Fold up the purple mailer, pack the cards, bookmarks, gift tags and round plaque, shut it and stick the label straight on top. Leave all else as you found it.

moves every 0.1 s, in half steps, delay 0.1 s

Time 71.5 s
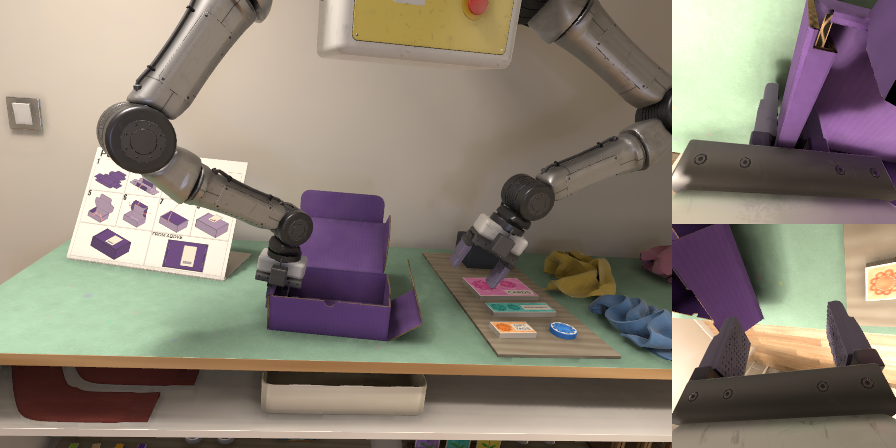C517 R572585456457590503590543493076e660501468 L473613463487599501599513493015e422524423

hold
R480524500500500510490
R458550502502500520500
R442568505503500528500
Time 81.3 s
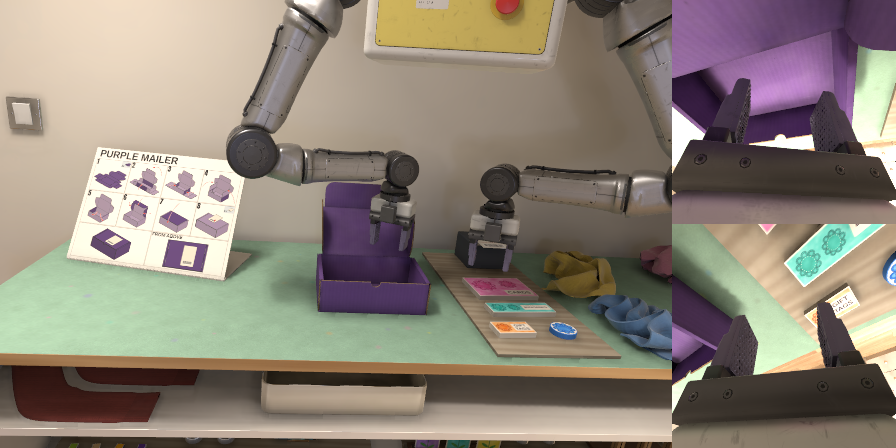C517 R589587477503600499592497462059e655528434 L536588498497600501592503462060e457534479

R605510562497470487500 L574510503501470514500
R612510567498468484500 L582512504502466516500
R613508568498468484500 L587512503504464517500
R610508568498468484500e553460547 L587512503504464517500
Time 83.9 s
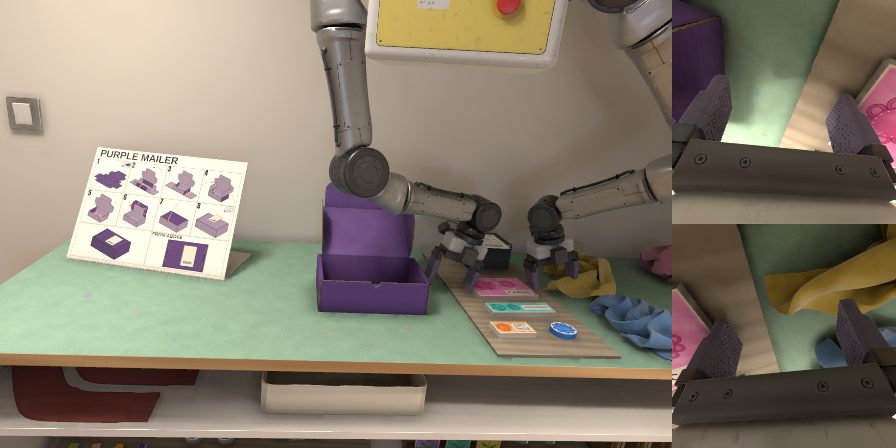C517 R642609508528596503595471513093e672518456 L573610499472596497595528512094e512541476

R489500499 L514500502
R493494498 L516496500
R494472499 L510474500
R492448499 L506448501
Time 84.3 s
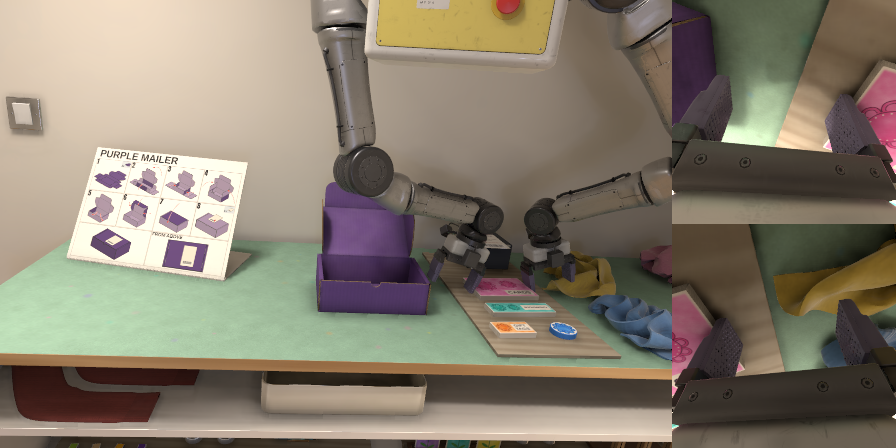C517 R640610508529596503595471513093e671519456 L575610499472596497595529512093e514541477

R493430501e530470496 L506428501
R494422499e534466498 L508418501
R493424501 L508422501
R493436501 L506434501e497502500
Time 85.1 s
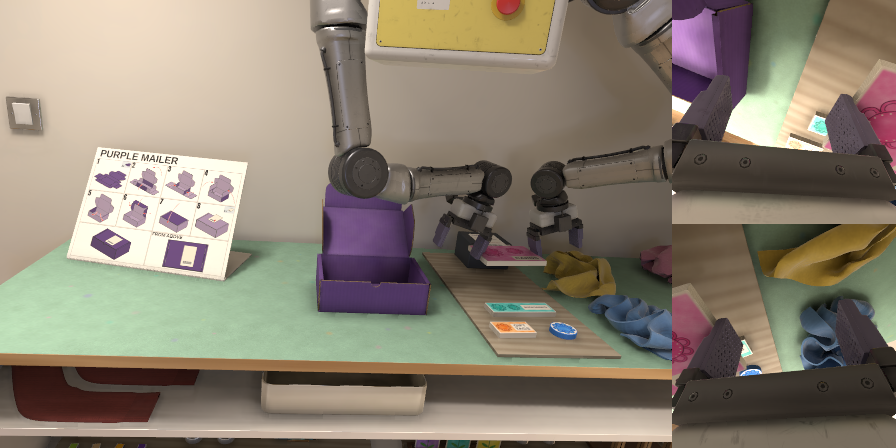C517 R640587508530595503595470513092e680510454 L575588499471596497595529513093e511541474

hold
R479496471501504502500 L492494483500506497500
R459492443501508502500 L471490464500510497500
R428494432500508503500 L438490455499510498500
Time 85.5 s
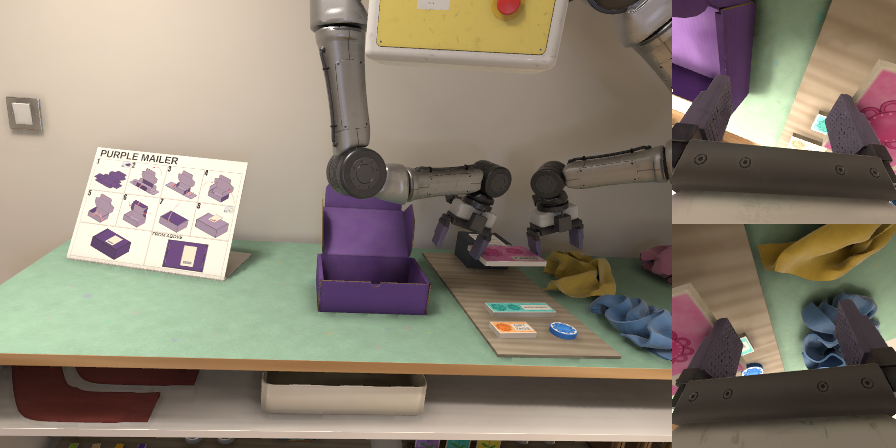C517 R638587504530595503595470510092e680510453 L573588497471596497595529511093e510541473

R402496445500506503500 L412492463499508498500
R382498464 L393494475e390496478
R374500477 L387496480e384490483
R374500490500500503500 L387496490e385484484
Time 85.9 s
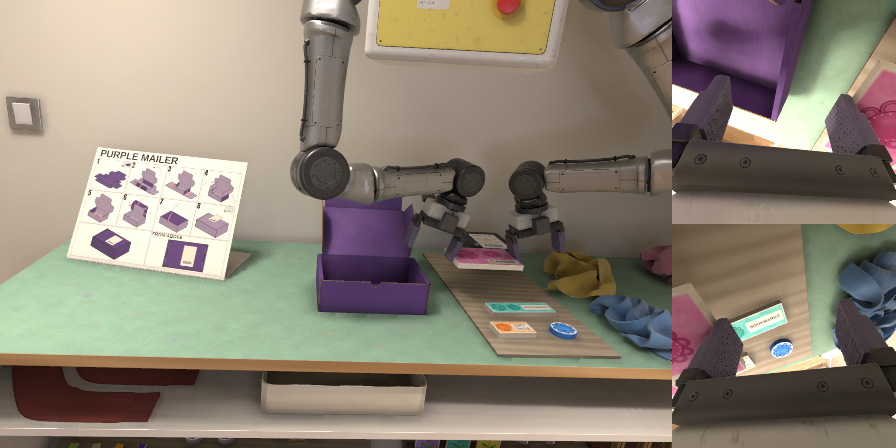C517 R618586494530595501595470506092e672518450 L553587490471596498595529506093e492541467

R374500490 L387496493e386476486
R374500490 L387496493e386468489
R376498492 L387496493e387460490
R376500492 L387496493e387454493
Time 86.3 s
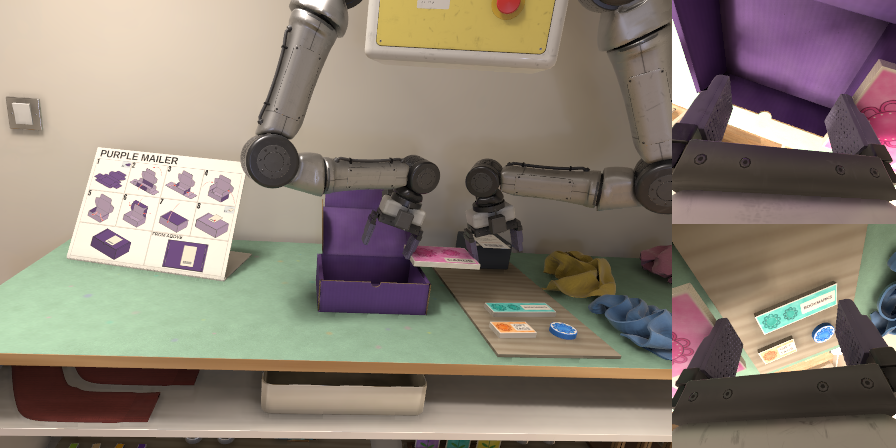C517 R594586492530595501595470506092e654531453 L528587488471596498595529506093e467536464

R376500492 L387496493e389444496
R376500492 L387498493e392436502
R379502492 L391502492
R400520493 L411520494
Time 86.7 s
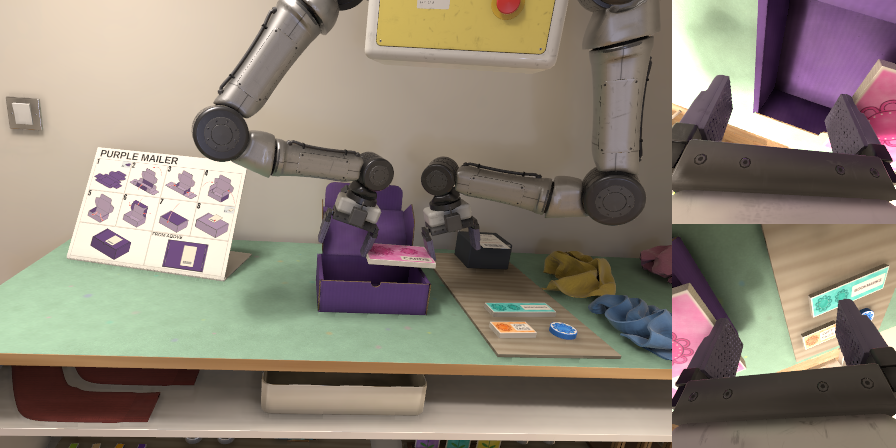C517 R569587491530595501595470506092e632540457 L504587486471596498595529506093e444525464

R427542495e438510511 L438542496
R461566496 L473564498
R483576498 L493574501
R495570497 L504568499
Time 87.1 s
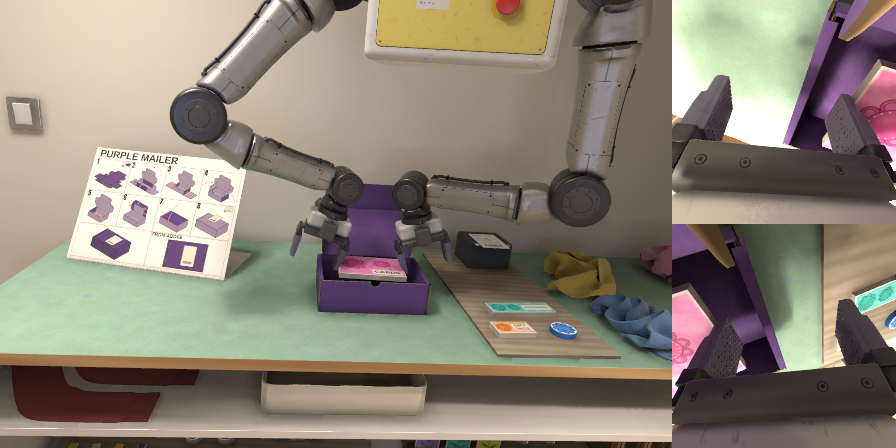C517 R556598490531595501595469506092e618542459 L491597486471596498595529506093e434517465

R496556498 L506556501
R494546499 L504546502
R497540500 L504538502e513512507
R502522499 L500522500
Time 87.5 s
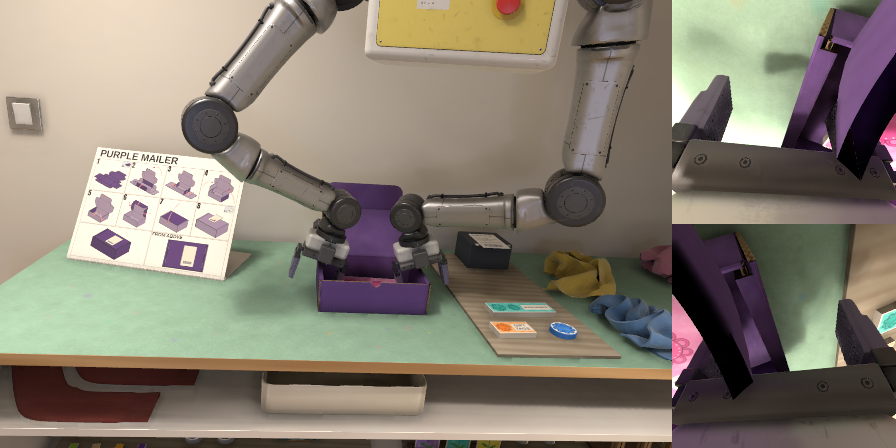C517 R557610490530595501595470506093e615542459 L491609486471596498595529506093e439521465

R506500501 L496500501
R506470501 L494466499
R504436499501498502475e524498501 L496434501502500499460
R507408499e531496503 L494406502502500499460
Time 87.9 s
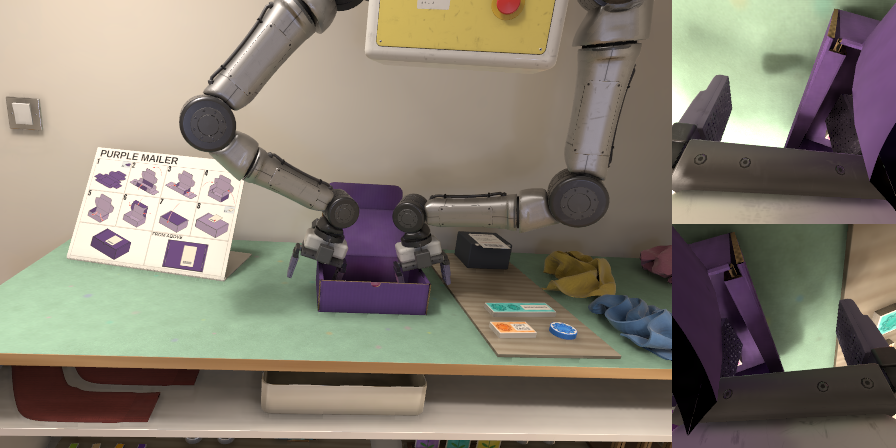C517 R558607490529596501596471506093e616542459 L491606486472596498596528506094e438521465

R516400498498492501500 L485390507500500500460
R542430492493466503500 L454402526
R567470485489436506500 L426422549498500501460e426428549
R583494482488422507500 L429436575500500500461e433432566
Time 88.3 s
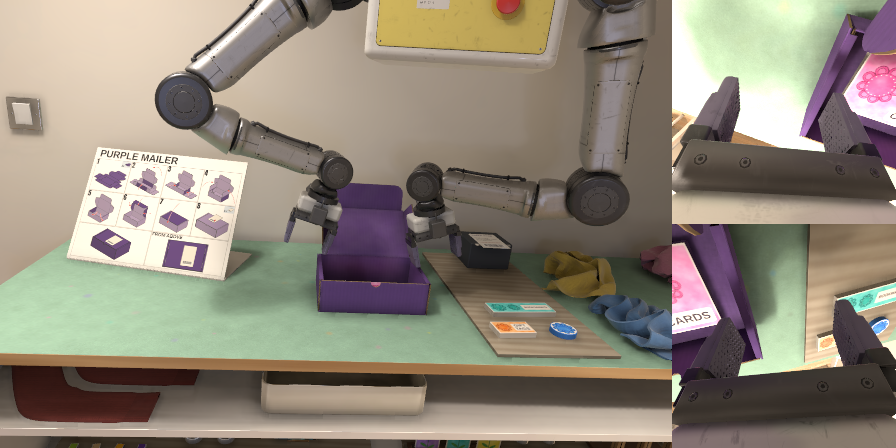C517 R564590488526597504594474524083e626541459 L484585489472596498596528506074e427511467

R586500480487422510500 L447444594e452446571
R589500477486422511500 L475454607
R589500477486422508500 L501462617
R589500477486422508500e604432522 L514466620
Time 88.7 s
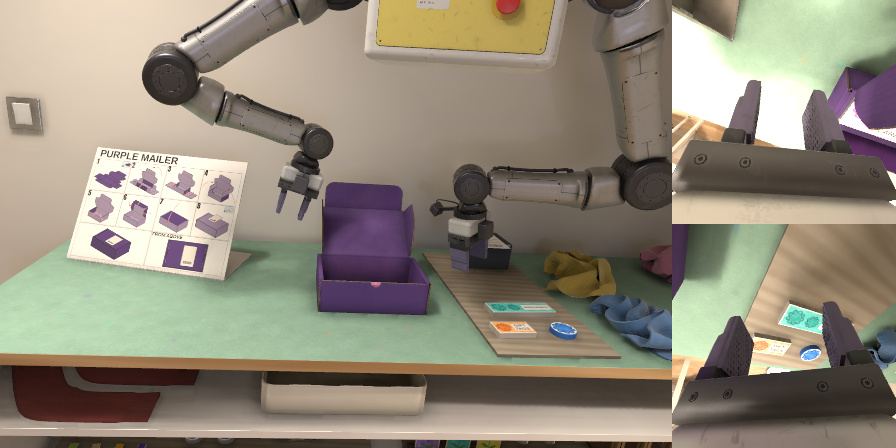C517 R582590484515599507565485574068e651532464 L475574510472596498596528506040e417500481

R587500477487422510500e599426521 L516468620
R584504477487422510500 L524468619
R578510476487424510500 L535470611500504500494
R566532480489440509500 L545478585493524495500
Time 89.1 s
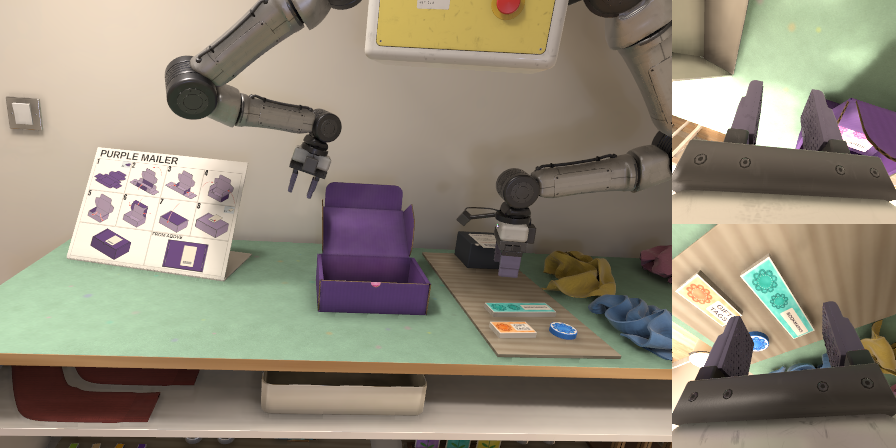C517 R598590479506600504521494598068e672517468 L479568532472596498596528506040e422506494

R551552487492458506500 L553488557487546487500
R528556490496478501500 L557496533483562482500
R510546497 L565498520483572478500
R500526500 L570500511481574477500
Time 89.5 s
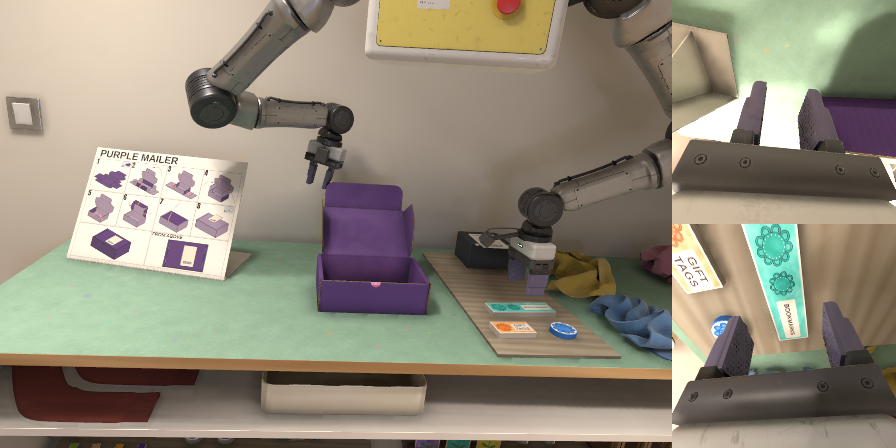C517 R609600476502600500487501599068e678511468 L491565547481598497593517469034e429511506

R500508500500500500500 L575502507480574478500
L577504503480574478500
L577502503481576477500
L574502503483576478500
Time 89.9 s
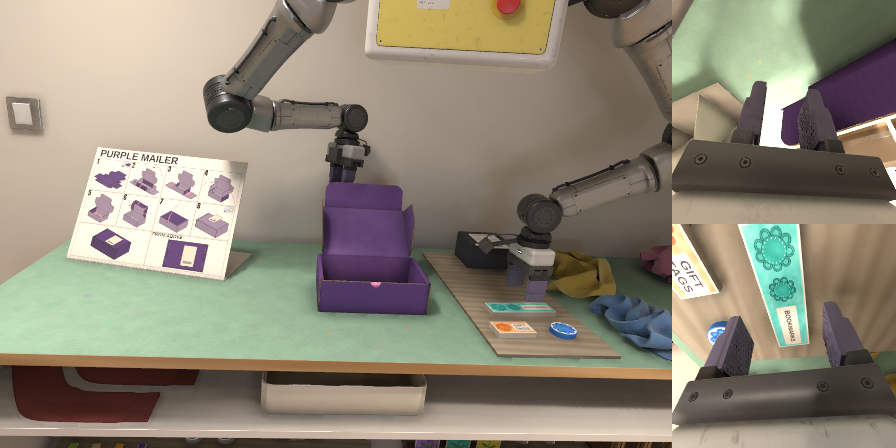C517 R609602476502600500487501599068e677512468 L505565548493599490569498427034e436514515

L574500503481572479500
L567500500482564481500
L554500500485554484500
L528502500493532491500
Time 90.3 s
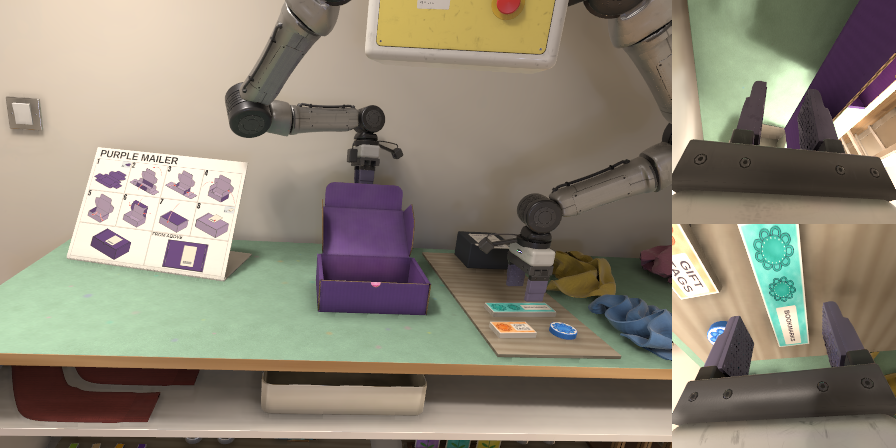C517 R609602476502600500487501599068e677512468 L521565549500598479521479404034e446517525

L510500500498512497500
L500500500
hold
hold
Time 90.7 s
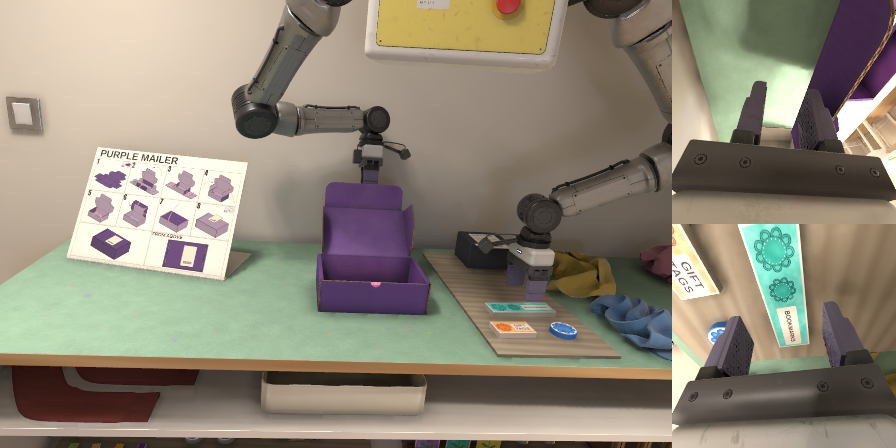C517 R609602476501600500487501599068e677512468 L525566549500597475506475403034e450518528

hold
R501524502
R501546502500498500500
R500552500
R500542500e482516509
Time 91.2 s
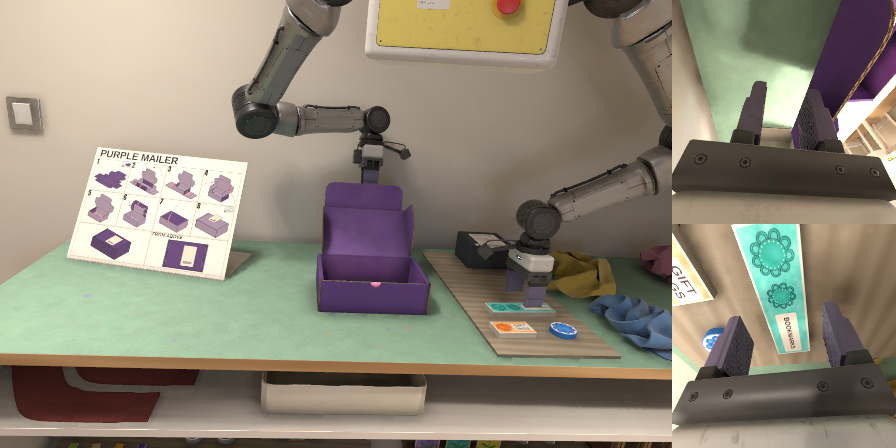C517 R610606476502600500487501599068e675514468 L525566549501597475506475403034e450518528

R503524500
R501508502
hold
R499500498500500500460
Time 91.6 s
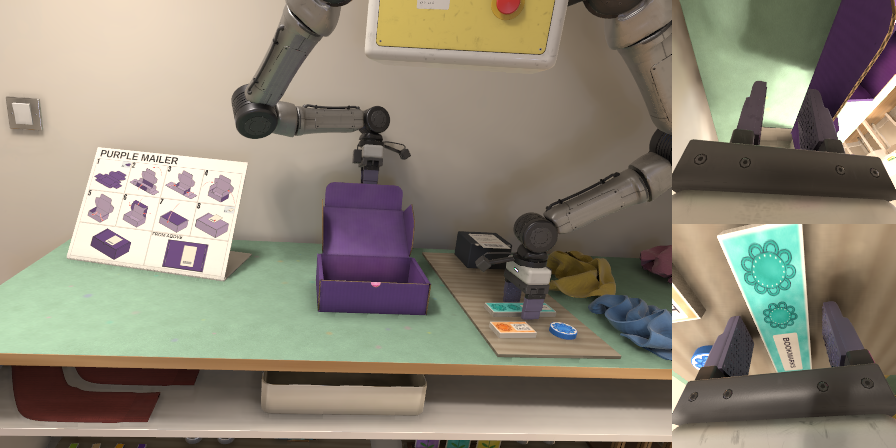C517 R610613476502600500486501599068e672516470 L525566549500597475506475403034e450518528

R500500500500500500460
R500500500500500500460
hold
R500500500500500500460
R500500500500500500460
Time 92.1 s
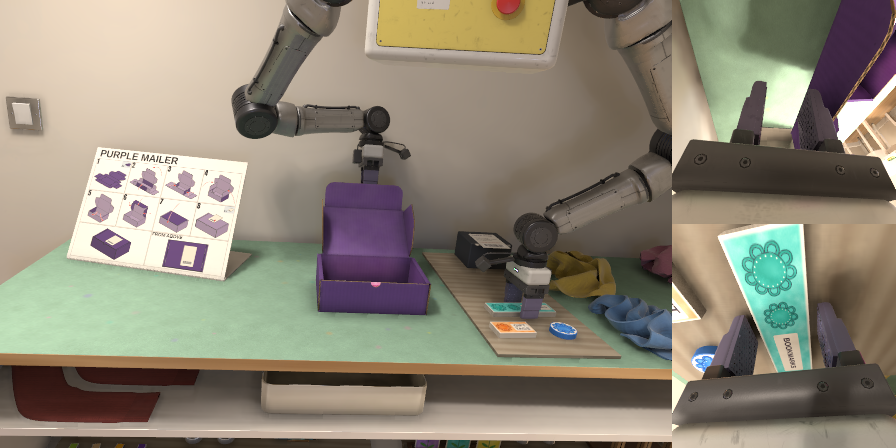C517 R610613476501600500486501599055e672516470 L525566549501597475506475403034e450518528

R500500500500500500460
R500500500500500500490
R500494500500500500490
R500472500500500500490
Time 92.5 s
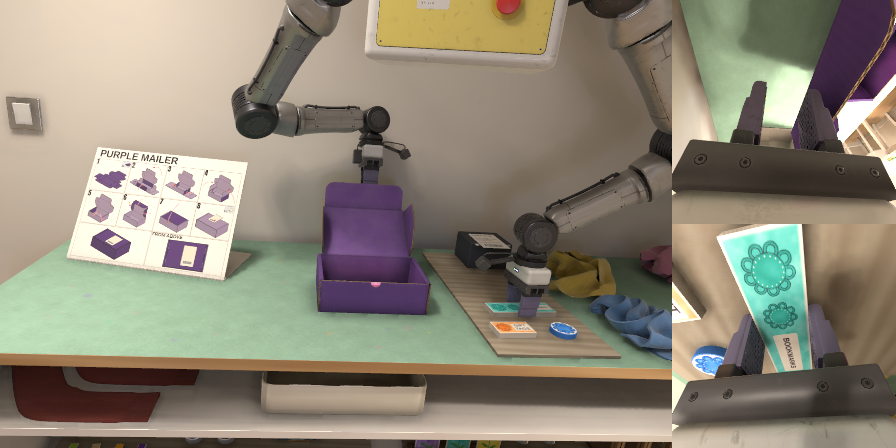C517 R610613476501600500486501599044e672516470 L525566549501597475506475403034e450518528

R500448500
R501436502
R498438501
R498462501
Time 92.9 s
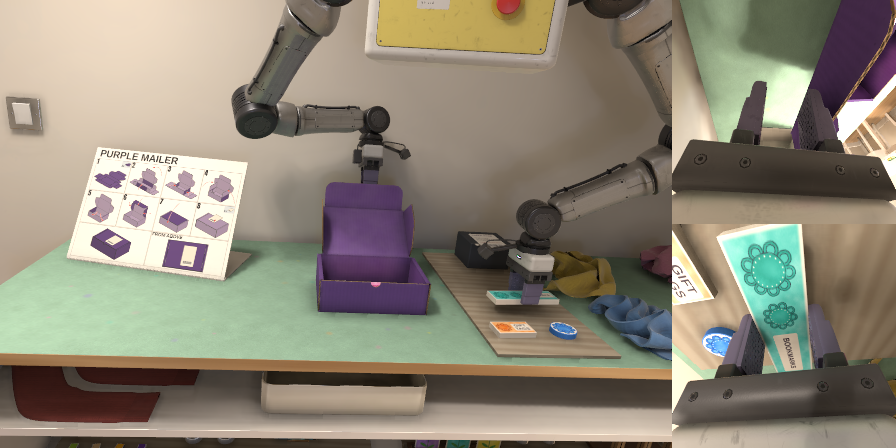C517 R610606476501600500486501599044e676512469 L525566549501597475506475403034e449518528

hold
hold
R500500500
hold
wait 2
